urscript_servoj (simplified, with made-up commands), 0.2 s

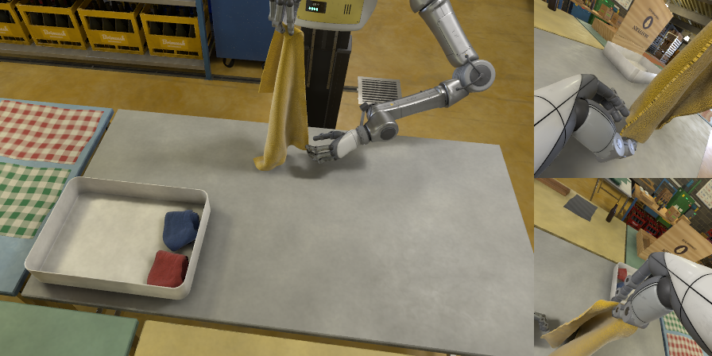R joints 110 61 -67 137 91 -101 113, 497 -101 503, 0 0 -100, 97 -26 0, 0, tips 17 40 134, 26 55 136, 2 55 137, -12 51 131. L joints 29 48 -70 113 35 -7 83, 487 2 84, -30 -86 -42, -94 33 0, 38, tips 14 -24 134, 24 -78 135, 7 -78 135, -11 -79 131. Torso joints 804. Base. Camera 1423 -20 1065, -61 -9 -79, -15 99 1
right: servoj([1.9264, 1.0698, -1.1771, 2.3961, 1.5848, -1.7635, 1.9766])
right: rq_move(255)
right: set_thumb([0.017, 0.040, 0.134])
right: set_index([0.026, 0.055, 0.136])
right: set_middle([0.002, 0.055, 0.137])
right: set_ring([-0.012, 0.051, 0.131])
left: servoj([0.5115, 0.8447, -1.2270, 1.9771, 0.6073, -0.1179, 1.4532])
left: rq_move(162)
left: set_thumb([0.014, -0.024, 0.134])
left: set_index([0.024, -0.078, 0.135])
left: set_middle([0.007, -0.078, 0.135])
left: set_ring([-0.011, -0.079, 0.131])
set_torso([0.804])
set_base([0.000, 0.000, 0.0000])

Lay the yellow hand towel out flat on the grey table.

right: servoj([1.9276, 1.0696, -1.1763, 2.3968, 1.5867, -1.7642, 1.9784])
right: set_thumb([0.021, 0.077, 0.117])
right: set_index([0.020, 0.036, 0.126])
right: set_middle([0.006, 0.040, 0.129])
right: set_ring([-0.011, 0.052, 0.131])
left: servoj([0.4716, 0.7688, -1.1989, 1.9562, 0.5688, -0.1680, 1.4398])
left: set_thumb([0.015, -0.024, 0.134])
left: set_index([0.024, -0.077, 0.135])
left: set_middle([0.007, -0.079, 0.135])
set_base([0.000, 0.000, 0.0001])
